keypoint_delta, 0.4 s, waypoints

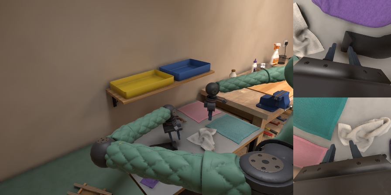R 394 724 1143, 0 100 0, -26 0 -97, 44. L 135 783 999, 20 98 1, -98 20 -2, 37. Camera 856, -3 43 90, 100 6 0

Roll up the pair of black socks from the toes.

R500500500500500500500500500 L533497500466497499477510499
